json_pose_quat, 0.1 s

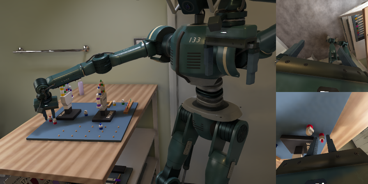R 580 -510 38, -15 -38 -91, 93 -36 0, 27. L 352 386 373, 0 0 -100, 0 -100 0, 110. Base. Camera 891 771 552, -53 -78 -32, -81 58 -7
{"right": {"position": [0.580, -0.510, 0.038], "rotation": [0.116, 0.806, 0.554, -0.171], "gripper": 0.027}, "left": {"position": [0.352, 0.386, 0.373], "rotation": [0.000, -1.000, -0.001, 0.000], "gripper": 0.110}, "base": [0.000, 0.000, 0.000]}

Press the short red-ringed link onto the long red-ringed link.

{"right": {"rotation": [0.120, 0.806, 0.553, -0.173], "gripper": 0.000}}
